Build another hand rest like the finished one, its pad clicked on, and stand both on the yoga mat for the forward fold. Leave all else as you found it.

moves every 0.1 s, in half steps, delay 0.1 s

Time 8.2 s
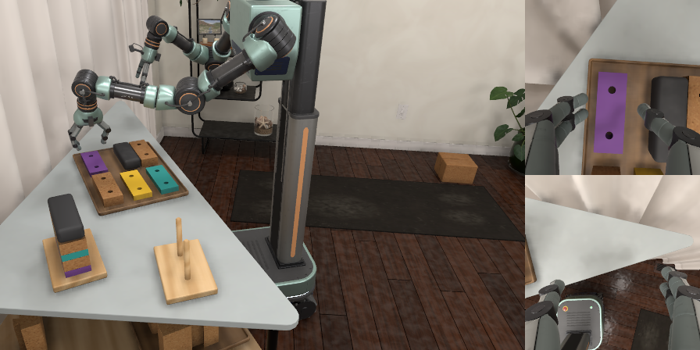C528 R378638701467594491474500596126t500425646i512574647m488574647e451625748 L359661594485596525586500551067t500543646i512459647m488459647e447613588

Re497510495 Le496504499
hold
hold
hold
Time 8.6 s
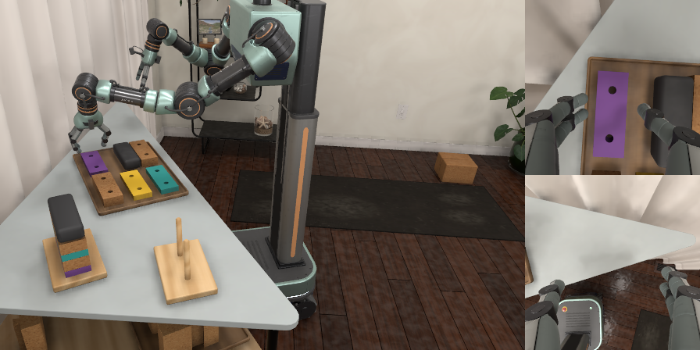C528 R378640701467594491474500596126t500425646i512574647m488574647e451627748 L359663593485596525586500551067t500543646i512459647m488459647e447616588

hold
L499518502500502500500
L497536505
L499546504500502500500
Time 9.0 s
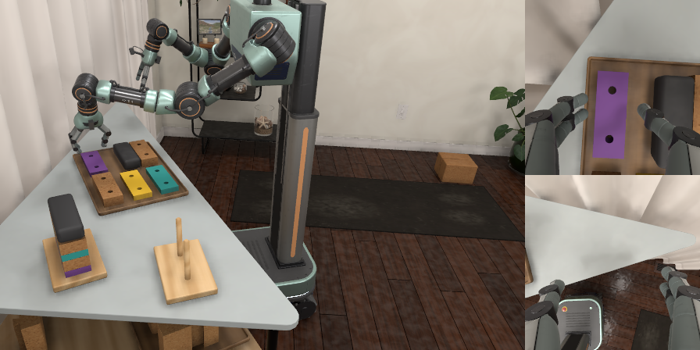C528 R378640701467594491474500596126t500425646i512574647m488574647e451627748 L359664594485596525586500551067t500543646i512459647m488459647e447616588

R502498499 L502542501
L502538499
L502532499
L502518499
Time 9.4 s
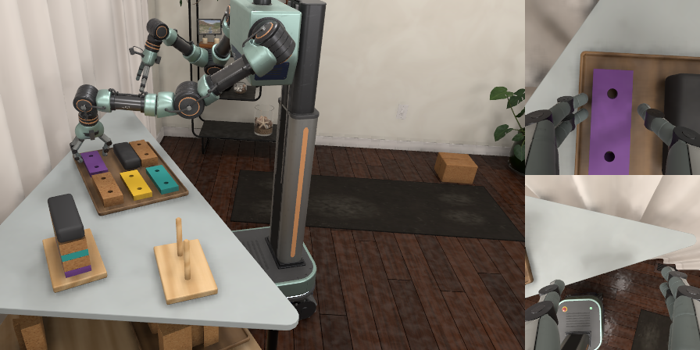C528 R378640701467594491474500596126t500425646i512574647m488574647e451627748 L358673594485596525586500550067t500543646i512459647m488459647e447615588

hold
Lm500499500
hold
Lt500496500i500504500m500504500
L504502499t500495500i500505500m500505500
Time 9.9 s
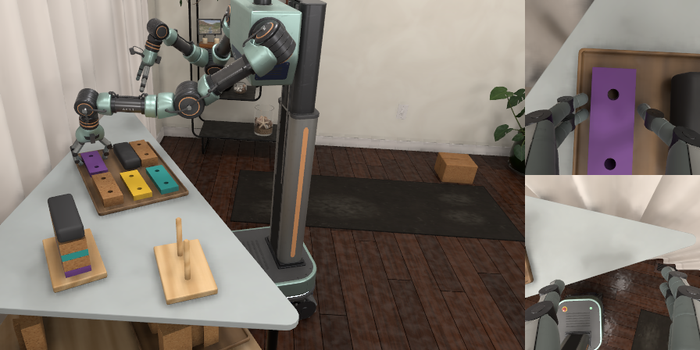C528 R378640701467594491474500596126t500425646i512574647m488574647e451627748 L358675594485596525586501550066t500543646i512459647m488460646e447615587

Lt500495500
Lt500495500i500505500m500505500
Lt500495500i500505500
Lt500500499i500501500
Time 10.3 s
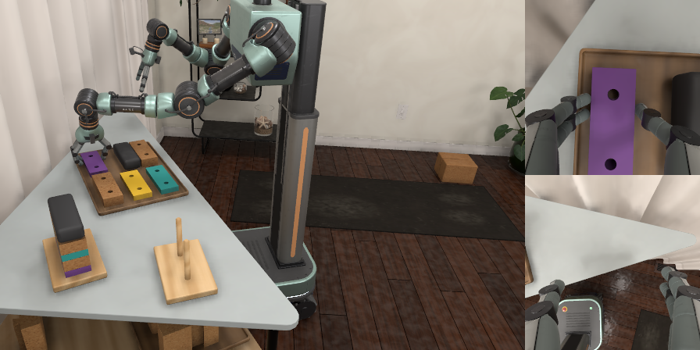C528 R378640701467594491474500596126t500425646i512574647m488574647e451627748 L358675594484596525586501550058t500538646i512464647m488461646e447615587

Lt500494499i500505499m500504500
Lt500481496i500515497m500514498
L506502500501500498500t500469491i500524494m500523496
Lt500468488i500527492m500524494
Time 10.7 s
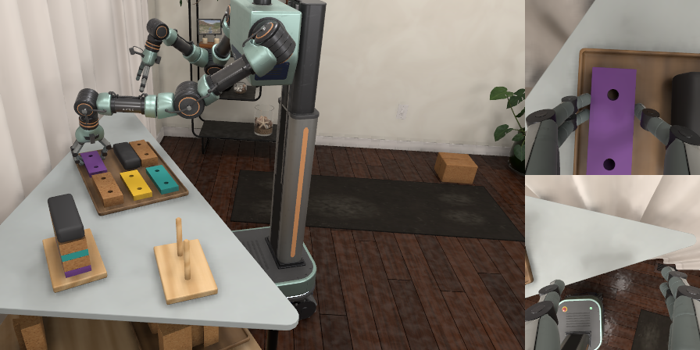C528 R378640701467594491474500596126t500425646i512574647m488574647e451627748 L358675594484596525586501550054t500535645i512465647m488464646e447615587

L506498500t500467488i500530492m500526494
L506478500
L507452498t500468489
L511424489
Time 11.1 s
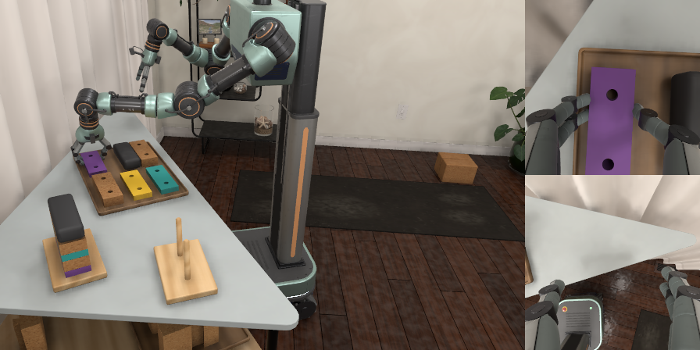C528 R378641701467594491474500596126t500425646i512574647m488574647e451627748 L359675594485596525587500550052t500533645i512465647m488464646e447615588

L522416473500502500500
L538432444
L550460420502502501500
L556478405501502502500
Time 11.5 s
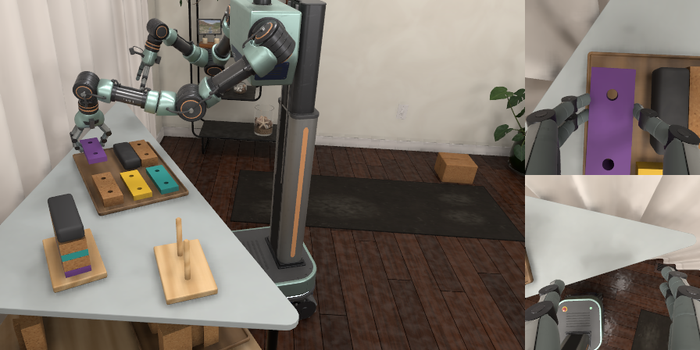C528 R378640701467594491474500596126t500425646i512574647m488574647e451627748 L362659589485596525587501550052t500533645i512465647m488464646e449618586

L560480400501502504500
L562480399501502504500
L564480401501502504500
L565480404501502504500
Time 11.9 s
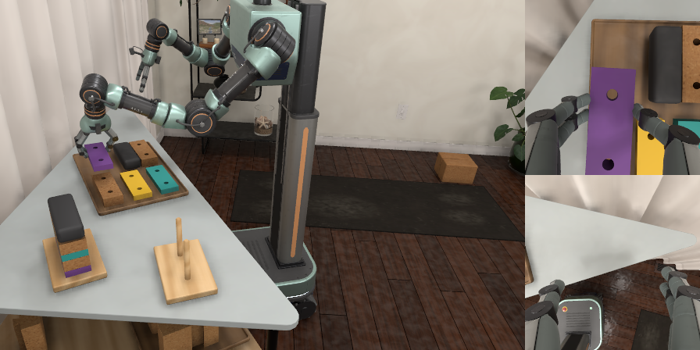C528 R378640701467594491474500596126t500425646i512574647m488574647e451627748 L374655569483595526587503549052t500533645i512465647m488464646e457626573

L567482406499502504500
L568480402499502504500
L569480405499504504500
L570480407499504504500
